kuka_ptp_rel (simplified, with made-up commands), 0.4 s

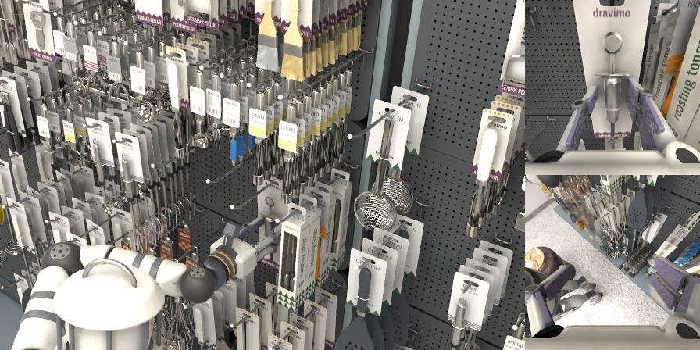R joints 151 76 100 108 130 90 4, 330 -243 1130, 37 58 -73, 75 -65 -14, 120. L joints 127 43 80 110 13 70 92, 617 184 1103, 100 8 0, 8 -100 0, 46. Torso joints 402. Camera -358 -612 2050, 64 54 -54, 66 -75 3

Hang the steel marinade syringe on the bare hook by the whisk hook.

L: GRIP(8.7)
